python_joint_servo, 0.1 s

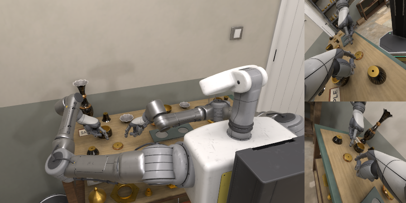R joints 73 11 -70 107 39 -84 67, 527 217 862, 0 0 -100, 79 61 0, 0, tips 27 84 102, 31 119 131, 6 44 69, -11 41 63. L joints 41 60 -17 82 102 -100 -69, 618 433 847, 0 0 -100, 5 100 0, 0, tips 27 -85 102, 32 -119 131, 6 -43 71, -11 -41 63. Torso joints 607. Base. Camera -397 383 1593, 85 -23 -48, -27 -96 -3
right.servo_j([1.270, 0.194, -1.225, 1.866, 0.683, -1.467, 1.172])
right.gripper.move(0.000)
right.move_thumb(0.027, 0.084, 0.102)
right.move_index(0.031, 0.119, 0.131)
right.move_middle(0.006, 0.044, 0.069)
right.move_ring(-0.011, 0.041, 0.063)
left.servo_j([0.724, 1.045, -0.292, 1.426, 1.788, -1.742, -1.204])
left.gripper.move(0.000)
left.move_thumb(0.027, -0.085, 0.102)
left.move_index(0.032, -0.119, 0.131)
left.move_middle(0.006, -0.043, 0.071)
left.move_ring(-0.011, -0.041, 0.063)
torso.move(0.607)
base.move(0.000, 0.000, 0.000)

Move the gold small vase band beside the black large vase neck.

right.servo_j([1.252, 0.184, -1.244, 1.854, 0.655, -1.465, 1.188])
right.move_thumb(0.027, 0.083, 0.103)
right.move_index(0.031, 0.120, 0.131)
left.servo_j([0.725, 1.045, -0.291, 1.426, 1.790, -1.743, -1.203])
left.move_thumb(0.028, -0.086, 0.102)
left.move_index(0.031, -0.119, 0.131)
left.move_middle(0.006, -0.043, 0.069)
